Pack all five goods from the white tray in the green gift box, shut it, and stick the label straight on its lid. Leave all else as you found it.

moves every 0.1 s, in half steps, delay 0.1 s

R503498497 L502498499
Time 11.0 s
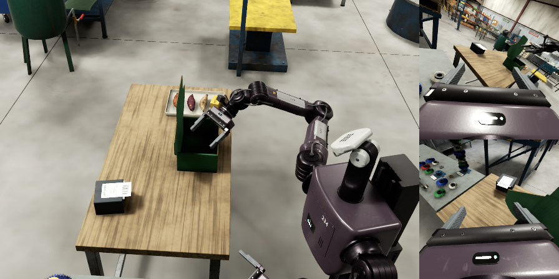C540 R501768570431550447436494577110e622759603 L522779435436507576570464562110e618827381

R502496499 L502496499
R502490499e498492501 L503492497e500492500
R503482500e500484500 L503484497e501484502
R504474499e500476500 L504476499e501476502
R504468499e500470500 L503470500e501470502
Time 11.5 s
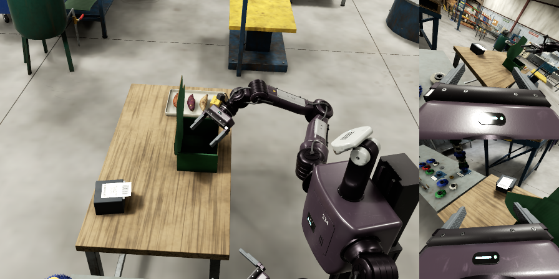C540 R501765570431550447436494577110e621757603 L522777435436507576569464562110e617825381

R503462497e498462501 L502464499e500464500
R502456499e497458500 L502456499e497458500
R502450499e496456501 L503450497e495454497
R502446499e496454501 L503446497e493454495
R503450497e496456501 L503450497e495456497
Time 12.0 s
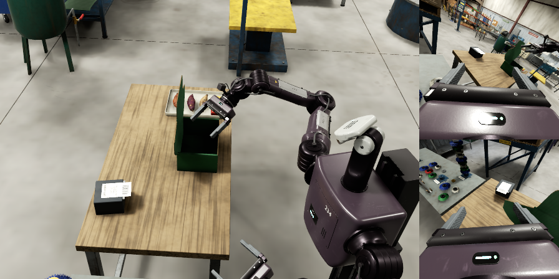C540 R501753570431550447436494577110e621747603 L522765435436507576569463562110e617815380

R503456497e497458500 L502456499e499458498
R503458497e498460501 L502460499e500460500
R502458499e498460501 L503460497e500460500
R502458499e498460501 L504460499e501460502
R503458497e498458501 L504458499e501460502
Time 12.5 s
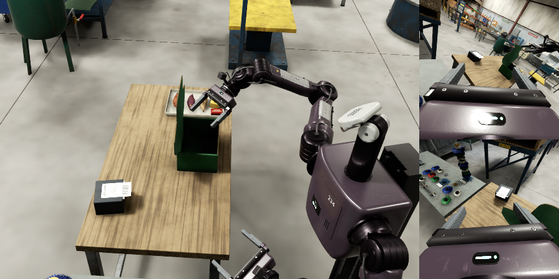C540 R501742570431550447436494577110e621735603 L522753435436507576569464562110e616803380

R504456499e498458501 L502456499e500458500
R504454499e498456501 L502454499e499456498
R503456497e498456501 L503458497e500458500
R503456497e497458500 L503458497e500460500
R502456499e497458500 L503458497e498460501
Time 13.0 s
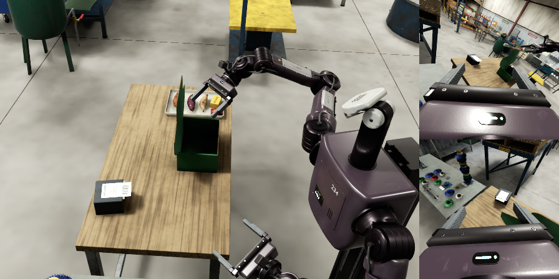C540 R501730570432550447436494577110e621724603 L522742435436507576569464562110e616791380

R502458499e498458501 L503458497e500460500
R503460497e500460500 L503460500e501460502
R504456499e498460501 L503458500e500458500
R504454499e497458500 L503456497e499458498
R503456497e497458500 L503458497e499460498
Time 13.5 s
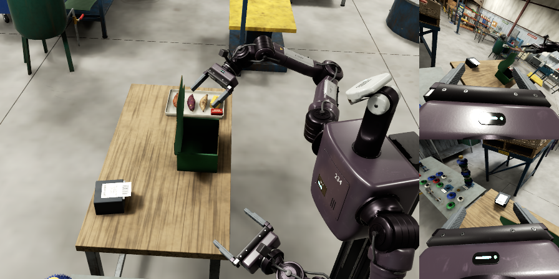C540 R501718570431550447436494577110e621712603 L522730435436507576569464562110e616780380

R503460497e498460501 L503460497e500462500
R503458497e498460501 L503458497e498460501
R502456499e498458501 L503458497e498458501
R502456499e498458501 L504458499e500458500
R503458497e498460501 L504460499e500460500
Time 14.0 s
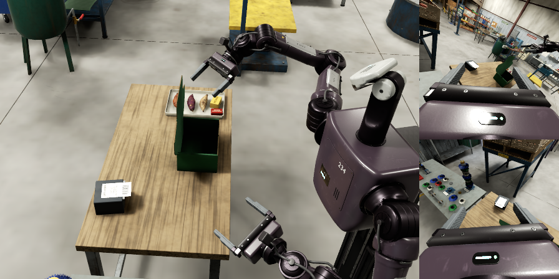C540 R501707570431550447436494577110e621701603 L522719435436507576569464562110e616769380

R504460499e498460501 L503460497e500460500
R504458499e498460501 L502458499e500460500
R503458497e498458501 L502458499e500458500
R503456497e497456500 L503456497e497458500
R503456497e498458501 L503458497e498460501
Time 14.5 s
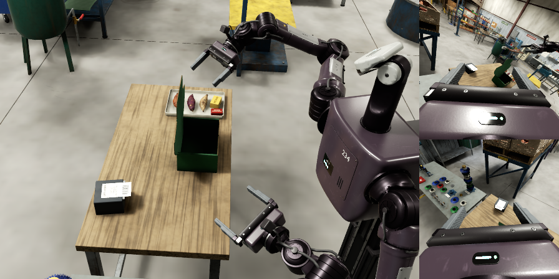C540 R501696570432550447436494577110e621690603 L522708435436507576569464562110e617758380

R503456497e498460501 L504458499e500460500
R503460497e498460501 L504462499e501460502
R504466499e500460500 L503466497e505462503
R504474499e502468499 L503474497e507468505
R503482497e500480500 L503482497e503480503
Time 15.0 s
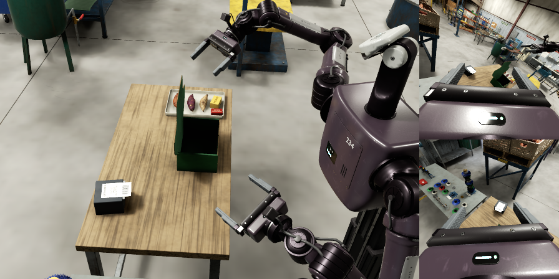C540 R501686570432550447436494577110e621678603 L522698435436507576569464562110e617747380

Re497490500 L503490497e498492501
Le497498500
R504496499
hold
hold
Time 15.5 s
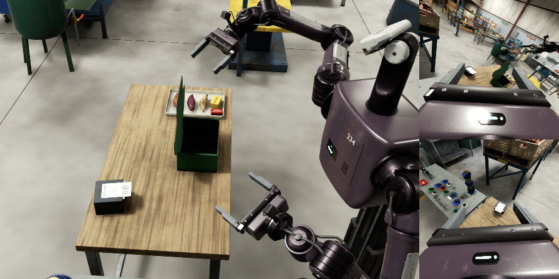C540 R501685570432550447436494577110e622676603 L522696435436507576569464562110e618744381

L504498499
B500499500
B499496500
R502498499 B499491501
B498485501
B497480501
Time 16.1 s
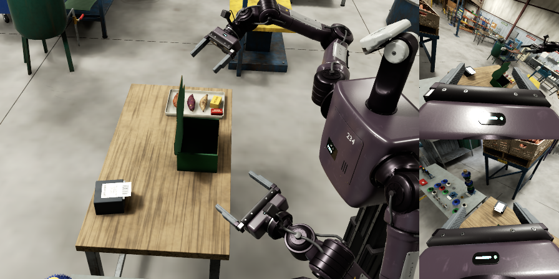C540 R500684571432550447436494577110e621676604 L522696437436507576569463562110e618744383

B497476501
B497472502
B496468503
B495464503
B494460502
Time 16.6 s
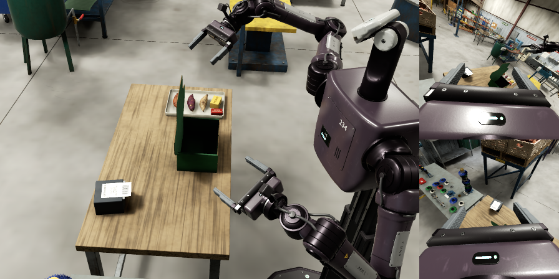C540 R498685586432550446436494576110e619676618 L520696452435507576569464563110e617744397

B494456503
B494453503
B493450503
B493447503
B493444504
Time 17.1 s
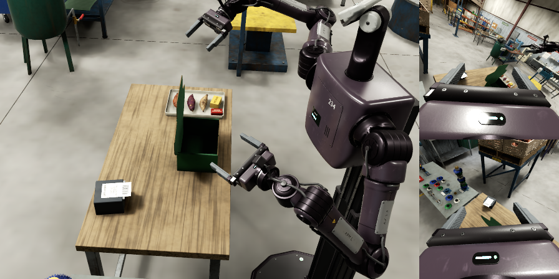C540 R494685611433550446435494576110e615676643 L518696476434507575568464563110e615744421

B493442504
B492441504
B492440504
B492438504
B492437504
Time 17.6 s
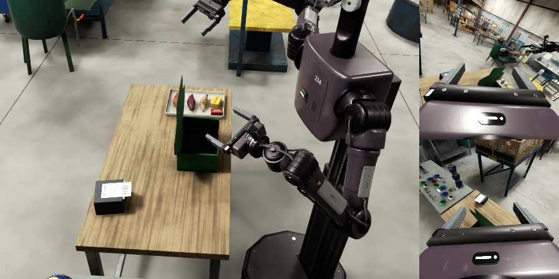C540 R489685641433550444434494574110e609676675 L515696507433507574567464564110e613744453

B492438504
B492438504
B492438505
B492439505
B492441504
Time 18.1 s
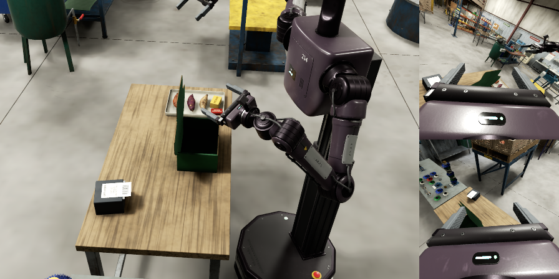C540 R482685674434550443432494573110e602676709 L511696540432507573566464566110e610744487

B492443503
B492445503
B493446504
B494449504
B494452503
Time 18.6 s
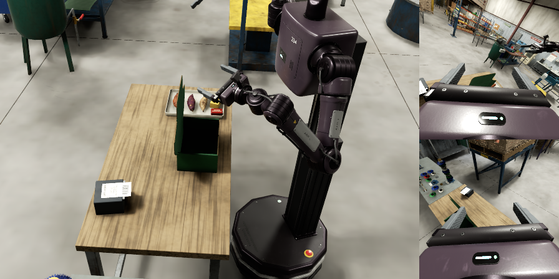C540 R477685702435550442431494572110e596676740 L507696569431507572565464567110e606744518

B494456503
B494459503
B495463503
B496467502
B496471502
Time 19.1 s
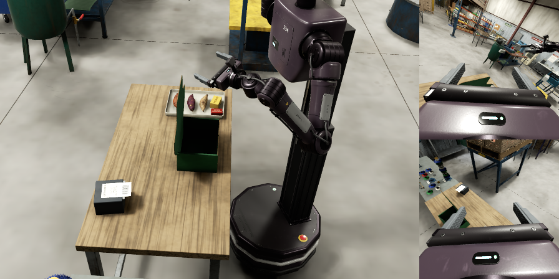C540 R472685724436550442430494572110e591676763 L504696591430507571564464567110e604744542

B497476501
B497481501
B498485501
B499490501
B499495500
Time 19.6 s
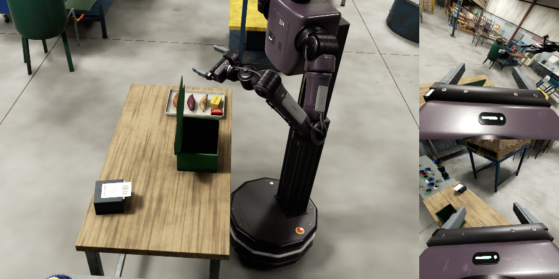C540 R470685734436550441430494571110e588676776 L502696602430507571564464568110e602744554

hold
hold
hold
hold
hold
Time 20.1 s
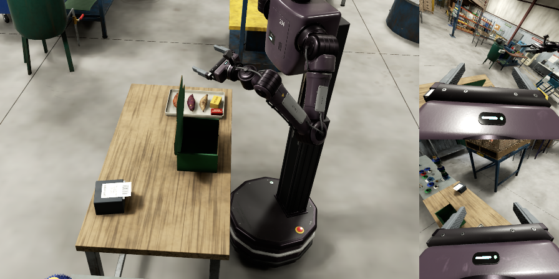C540 R470684734436550441430494571110e588676777 L502696602430507571564464567110e602744556

R503524500502496499460 L506520489494504500460
R503552497504490499460 L510544475487508498460e530482471
R503578495506484500460 L514568461482510497460e546468455
R502596493507482499460 L517584453476514497500e544464453
R503606495506480498464 L519592449475516495500e543452446
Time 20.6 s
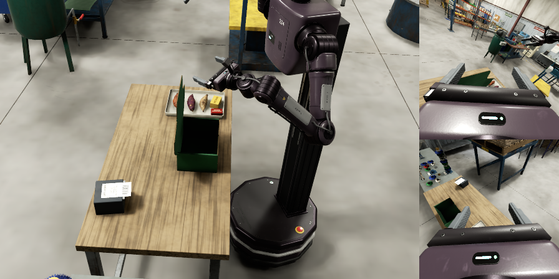C540 R470698734442552438424493565082e588675777 L504708596434516574568470567104e608740550

R502610496506478498500 L518596447473516494460e535448448
R502610499509480498500 L518596447472514495473
R502610499509480498500 L518596447473516497500e517448459
R503610497509480498500 L519596449473516497500e512440455
R503608497509480498500 L519596446472514495500
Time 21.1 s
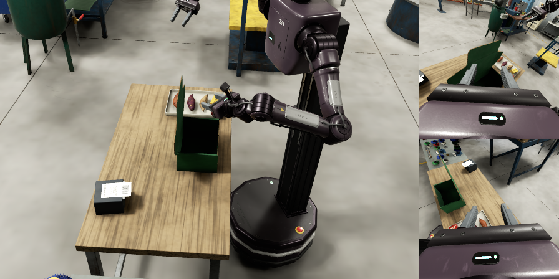C540 R469729734456558431413491548053e579674778 L508734582447538576577483562055e617727538

R503608497507480499500 L519594446472514495500
R503608497507480499500 L519594446473516494500e483456472
R502610499509480498500 L519594446473516494500e478460474
R502608499509480498500 L518594445473514497500e476468481
R502608499507480496500 L518592447473514497500e471482488
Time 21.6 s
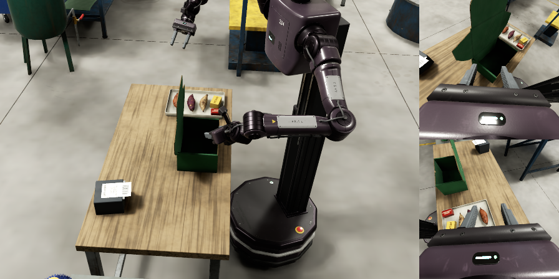C540 R469759733471563428405490529053e562676778 L513761568460559571585494553055e615715530

R503608500509480498500 L518584450475514495500e469486492
R503610500509480498500 L515566460480512496500e472492495
R502608499507480499500 L512546471486508499500e479494497
R502606499507480499500 L507524486492504499500e489498499
R503598500507482499500
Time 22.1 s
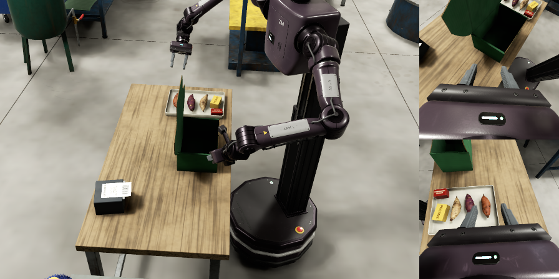C540 R469790733487568428401490509053e542687772 L516779557469572563590500544055e609711528

R503578500507486499500 L503498500
R503554500504490499500
R503526500503494500500
hold
hold
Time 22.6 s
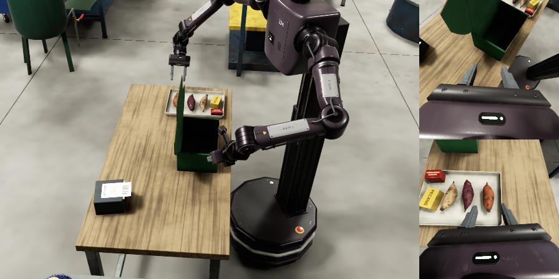C540 R469806733495571430400491498053e530698763 L516779557469572562590500544055e609711527

hold
R502498499
hold
R503496497 L504498499
R503496497
hold
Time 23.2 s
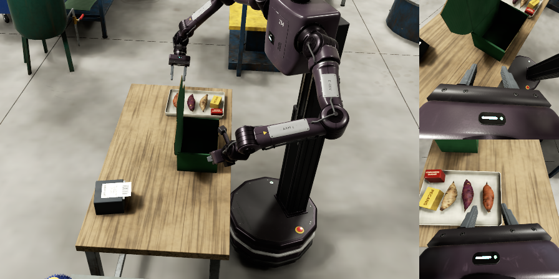C540 R469805733495571430400491498053e530698763 L516779557469572562590500544055e609711527

hold
hold
R502518485
R504538468500502500500
R503556452
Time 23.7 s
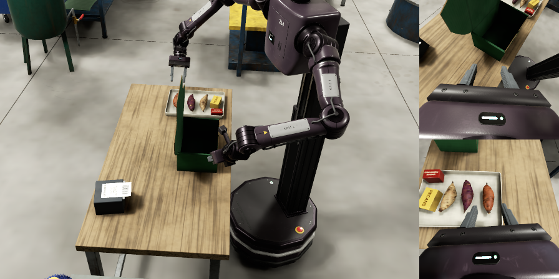C540 R469808731495571430400491498053e530699763 L516779557469572562590500544055e609710527

R502566445502502499500
R501564443
R498552449501502502496
R500538460
R500528473
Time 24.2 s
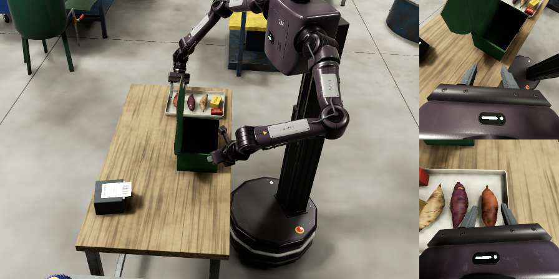C540 R469824717494572431400492499053e526711755 L516779557469572562590500544055e609710527

R501514486
hold
R502498499
R503498500500500500492
hold
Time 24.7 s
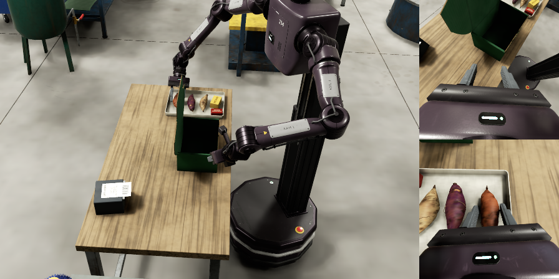C540 R469827714494572431400491500043e525714752 L516779557469572562590500544055e609710527

R503498500500500500492
hold
hold
hold
R502474509
R502450517
